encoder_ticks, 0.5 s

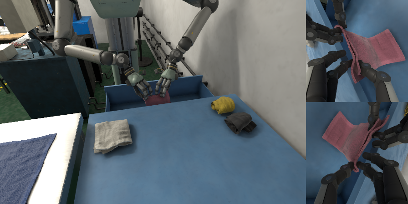R joints 25 22 -68 98 -14 -50 49, 483 89 852, 48 43 -76, 58 49 65, 2, tips 0 -14 147, 23 21 147, 0 6 148, -23 21 147. L joints 50 62 -100 109 -6 -19 65, 483 191 850, 48 -44 -76, -56 51 -65, 0, tips 0 6 144, 23 -33 146, 0 -11 149, -23 -32 146. Torso joints 861. Base. Camera 1197 2 1378, -77 14 -62, 20 98 -2
2328,2293,1271,3166,1890,1477,2611,2,0,-14,147,23,21,147,0,6,148,-23,21,147,2619,2755,907,3285,1980,1827,2789,0,0,6,144,23,-33,146,0,-11,149,-23,-32,146,861,0,0,2048

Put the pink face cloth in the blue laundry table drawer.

2340,2262,1270,3080,1866,1509,2617,0,0,2,140,23,21,147,0,-16,137,-23,21,147,2624,2700,889,3209,1966,1837,2803,0,0,-14,131,23,-33,147,0,9,140,-23,-33,146,861,0,0,2048
